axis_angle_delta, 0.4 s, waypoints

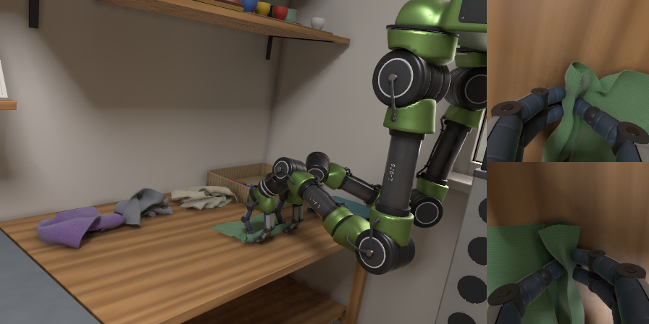R 458 28 17, 4 0 -100, -100 2 -4, 5, tips 0 -12 145, 12 11 146, -12 11 146. L 459 177 18, 3 0 -100, 99 15 3, 6, tips 0 12 145, 12 -11 146, -12 -11 146. Base. Camera -283 1156 533, 63 -74 -23, -74 -66 13

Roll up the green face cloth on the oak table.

right position: 0.5 0.0 0.4; rotation: 0.02 1.00 0.00 16.3; gripper: 1.1; thumb: 0.0 -0.3 0.0; index: 0.0 0.2 0.0; middle: 0.0 0.3 0.0
left position: 0.6 0.0 0.3; rotation: 0.03 1.00 0.10 15.9; gripper: 1.2; thumb: 0.0 0.2 0.1; index: 0.0 -0.3 0.0; middle: 0.0 -0.3 0.0
base: 0.0 0.0 0.0
